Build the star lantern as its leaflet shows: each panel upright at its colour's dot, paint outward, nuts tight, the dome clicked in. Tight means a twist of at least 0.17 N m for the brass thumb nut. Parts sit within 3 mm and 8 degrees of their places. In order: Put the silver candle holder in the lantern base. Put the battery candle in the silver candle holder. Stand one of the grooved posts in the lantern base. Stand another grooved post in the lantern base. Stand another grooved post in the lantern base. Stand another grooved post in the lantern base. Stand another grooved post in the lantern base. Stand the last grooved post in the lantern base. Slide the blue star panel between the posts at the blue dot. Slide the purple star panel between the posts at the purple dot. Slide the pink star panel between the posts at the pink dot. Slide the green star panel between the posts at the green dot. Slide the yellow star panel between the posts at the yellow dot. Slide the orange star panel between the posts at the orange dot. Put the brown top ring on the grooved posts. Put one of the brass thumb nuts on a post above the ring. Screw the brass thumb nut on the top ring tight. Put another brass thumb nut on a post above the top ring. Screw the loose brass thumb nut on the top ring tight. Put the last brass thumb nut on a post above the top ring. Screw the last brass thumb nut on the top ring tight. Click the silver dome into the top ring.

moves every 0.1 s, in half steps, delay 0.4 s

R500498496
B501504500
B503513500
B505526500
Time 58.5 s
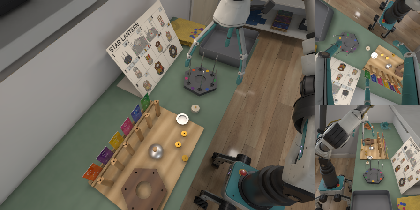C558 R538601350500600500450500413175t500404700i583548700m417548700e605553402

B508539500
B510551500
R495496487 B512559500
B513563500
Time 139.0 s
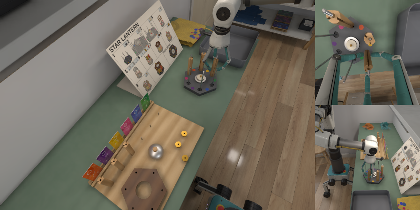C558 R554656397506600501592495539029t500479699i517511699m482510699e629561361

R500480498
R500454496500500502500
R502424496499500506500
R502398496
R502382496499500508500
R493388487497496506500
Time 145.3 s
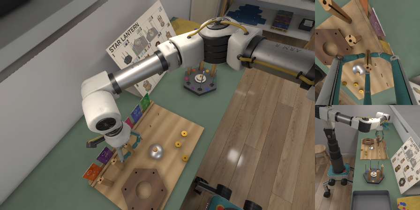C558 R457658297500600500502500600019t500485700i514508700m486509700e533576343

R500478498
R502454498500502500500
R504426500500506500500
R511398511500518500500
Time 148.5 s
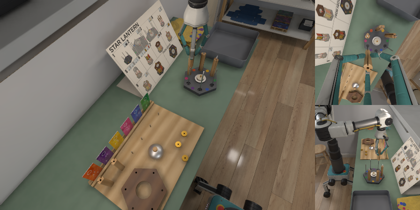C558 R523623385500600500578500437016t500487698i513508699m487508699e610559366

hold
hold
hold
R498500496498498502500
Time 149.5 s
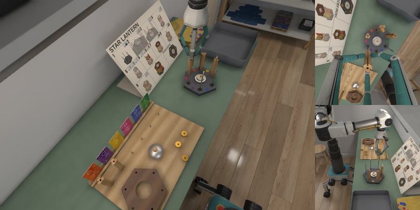C558 R523624385499600499579500438016t500486699i513508699m487507699e610559366

R502504498
R502504498
R500504498
R500502496
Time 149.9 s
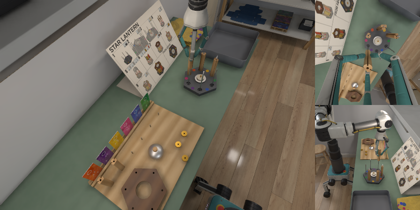C558 R522625385499600498579500439016t500487699i513508699m487508699e610559366

R500500496
hold
hold
R500508498
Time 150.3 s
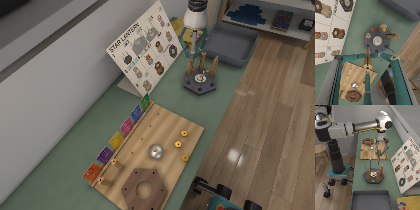C558 R523626385499600498579499439016t500487699i513508699m487508699e610559366

R500524496
R500552496t500513496i480488492
R500576496
R500594498
R502600498e498518500
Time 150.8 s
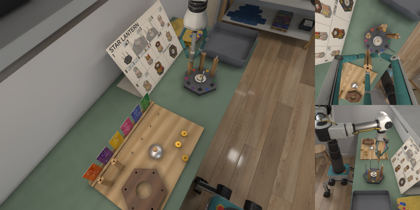C558 R523627385499600498580499439016t500487699i513508699m487508699e610560366

R502590496
R500572496502500502500
R500550496
R500536498
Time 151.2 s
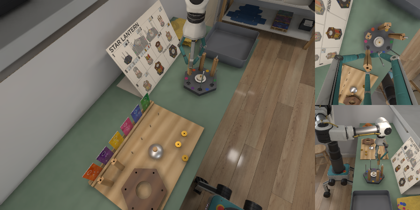C558 R523638385499600497580499439016t500486699i513507699m487508699e610562366

R500522498
hold
R498504496
R496500496
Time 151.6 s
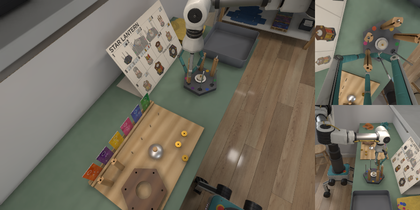C558 R523651385499600498580500439016t500486699i513507699m487508699e609565366

hold
hold
R502498496
R504498496
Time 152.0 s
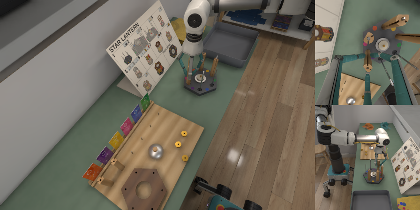C558 R523654385499600498580500439016t500486699i513508699m487508699e609565366

R506498497
hold
R502498500
R500498502
hold
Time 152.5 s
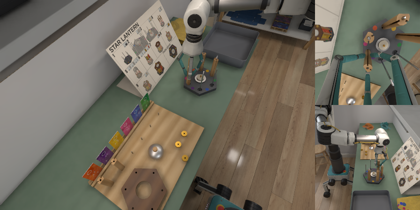C558 R522655385498600498580500439016t500486699i513508699m487508699e609565366

R500498502
R500500498
hold
R498504496
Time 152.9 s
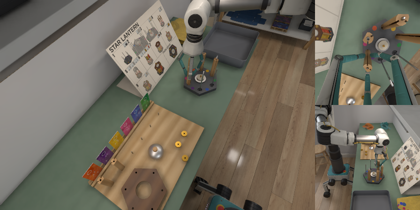C558 R523655385498600498580500439016t500486699i513508699m487508699e609565366

R500506496
hold
hold
hold
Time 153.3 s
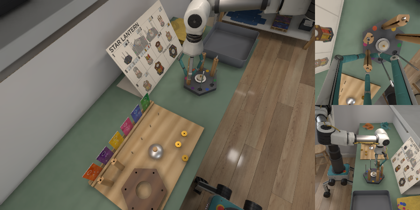C558 R523655385498600498580500439016t500486699i513508699m487508699e609566366

Rt500510497i485491494m516491494
Rt500503499i495497498m505497498
Rt500499500i501500500m499500500
Rt500499500i501501500m499501500
Rt500499500i501501500m499501500
Rt500498500i502501500m498501500
Rt500496500i503502500m497502500
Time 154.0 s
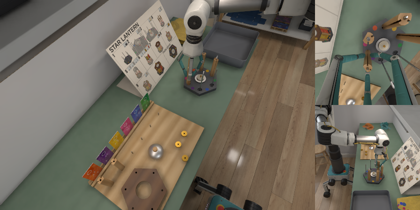C558 R523656385498600498580500439019t500485699i514508699m486508699e609566366

Rt500496500
Rt500497500i502501500
Rt500498500m499500500
Ri501500500m499500500
hold
R500494498
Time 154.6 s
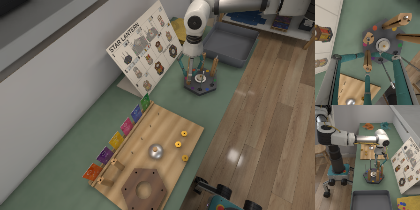C558 R523656385498600498580500439027t500481699i517510699m482510699e609566366

R500484498
R500468498
R500440496502500498500
R498412496
R499388494
R497382492502500498500
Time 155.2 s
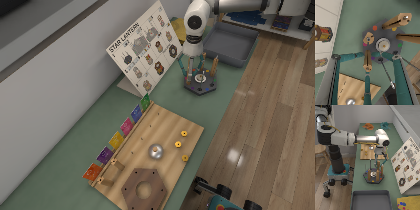C558 R523656385498600498580500439030t500479699i519511699m481511699e609566366

R488400479
R474426461
R452458431500498498500
R433478405500496498500
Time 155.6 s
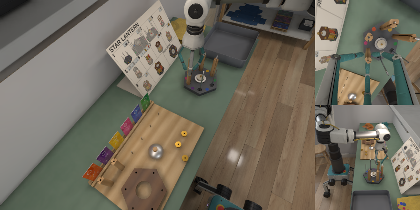C558 R522644385499600499580500439030t500479699i519511699m481511699e610563366

R419492384e427504507
R410496373500496500500e411502506
R406498368500496500500
R404498366500496500500
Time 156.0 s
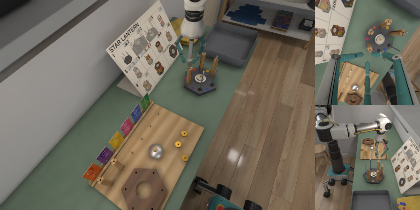C558 R519630380499600500579500439030t500479699i519511699m481511699e607561366

R404496366500496500500
R404498364500496500500
R406498364500496500500
R406498366500496500500
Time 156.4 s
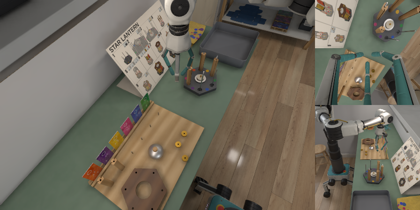C558 R505630361500600500581500441030t500479699i519511699m481511699e594561367

R406498366500496500500e377502464
R404496366500496502500
R404496366500496502500
R406496366500496502500
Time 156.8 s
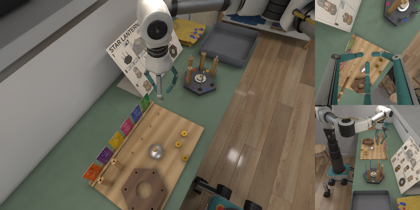C558 R490630339500600500582500443030t500479699i519511699m481511699e574563365

R406498366500496500500
R406498366500496500500
R408502371500496502500
R415508379500496502500
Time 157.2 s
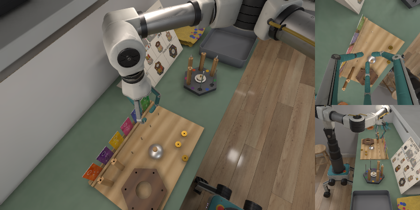C558 R474630318500600500583500445030t500479699i519511699m481511699e552563358

R433526401
R451544427500498502500
R472550457
R486544479
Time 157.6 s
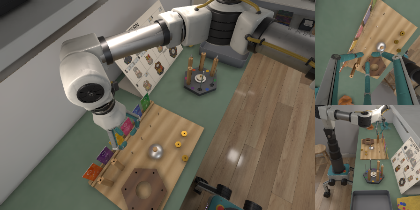C558 R459630296501600500585499447030t500479699i519511699m481511699e532563345

R497528492
R500514496
hold
hold
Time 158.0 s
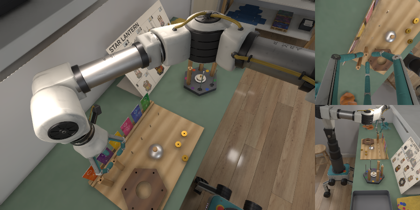C558 R449636283501600500585500448030t500479699i519511699m481511699e521566334

hold
hold
hold
R500506498
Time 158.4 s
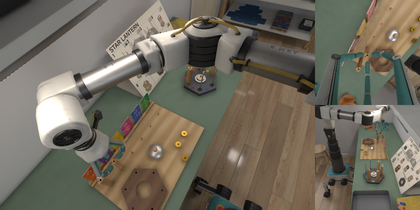C558 R448640282500600500586500448030t500479699i519511699m481511699e521568333

R498518498
R498540498
R498560498
R500574496
R500578496
R502564498
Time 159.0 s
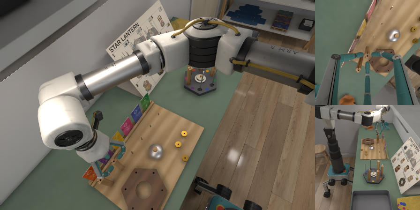C558 R448641282500600500585500448030t500479699i519511699m481511699e521569333

R502546498
hold
hold
hold
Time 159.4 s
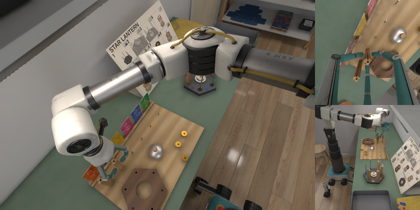C558 R448653282500600500586500448030t500479699i519511699m481511699e521574332

hold
Rt500502500i498499500m502499500
R500498496t500504500i496498500m504498500
hold
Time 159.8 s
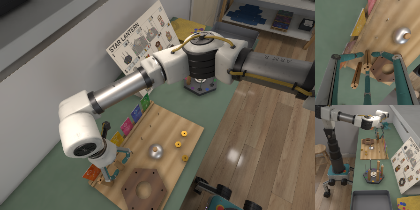C558 R448658282500600500585500448030t500479699i519511699m481511699e522577332

Rt500504500i496498500m504498500
Rt500504500i496498500m504498500
Rt500504500i496498500m504498500
Rt500502500i496498499m503498499
Rt500508497i489493495m511493495
Rt500514495i481489492m518489492
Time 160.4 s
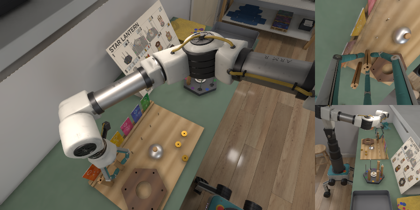C558 R448658282500600500585500448021t500483699i515509699m485509699e522577332

Rt500516494i480488491m520489491
R500496498
R500486498
R502468498t500514495m519488492
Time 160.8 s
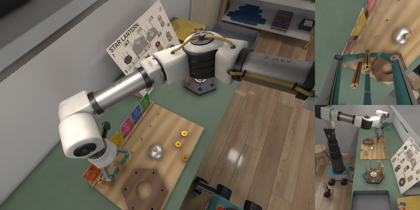C558 R448658282500600500585500448017t500485699i513508699m487507699e521577332

R504436500
R510406505
R522380518500502500500
R539364534
